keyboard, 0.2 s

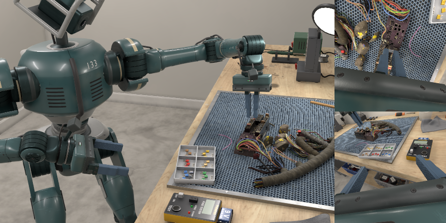R -135 529 883, 93 31 21, 22 0 -98, 110. L 245 538 1144, 2 98 -21, -92 10 37, 10. Camera 636, -1 42 91, 100 3 0

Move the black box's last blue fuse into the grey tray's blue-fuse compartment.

L> a32 f2 s32 i3 q3 l1 x10
